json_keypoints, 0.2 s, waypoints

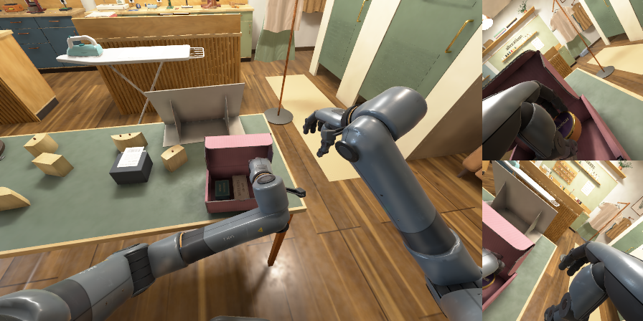R 550 -181 285, 20 4 -98, 96 21 20, 65, tips 17 6 124, 27 87 125, 6 88 124, -16 88 121. L 556 -44 108, 34 5 -94, -93 -13 -34, 46, tips 17 -16 123, 26 -78 125, 6 -80 125, -15 -72 121. Base. Head 3 46. Camera 131 4 625, 70 3 -72, 5 -100 0
{"right": {"points": [526.1, -186.0, 402.5, 509.6, -190.3, 276.4, 590.7, -172.7, 293.7], "thumb": [16.7, 6.1, 123.6], "index": [27.2, 87.2, 124.8], "middle": [5.6, 87.6, 124.4], "ring": [-16.3, 88.1, 120.7]}, "left": {"points": [515.2, -50.2, 220.6, 524.7, -48.5, 96.4, 586.5, -39.8, 119.0], "thumb": [16.6, -16.0, 123.5], "index": [26.4, -78.3, 124.9], "middle": [5.6, -79.5, 124.6], "ring": [-14.9, -72.4, 121.1]}, "base": [0.0, 0.0, 0.000], "head": [0.050, 0.798]}

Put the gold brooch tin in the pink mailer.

{"right": {"points": [525.5, -186.2, 403.0, 509.0, -190.4, 276.9, 590.2, -172.8, 294.2], "thumb": [16.6, 5.8, 123.7], "index": [27.7, 86.9, 124.8], "middle": [5.6, 87.4, 124.4], "ring": [-16.5, 87.9, 120.7]}, "left": {"points": [541.1, -46.8, 204.3, 552.0, -44.4, 82.1, 600.6, -37.6, 97.4], "thumb": [17.8, -27.6, 122.1], "index": [25.5, -70.8, 124.0], "middle": [5.6, -74.6, 124.0], "ring": [-15.1, -72.9, 121.2]}}
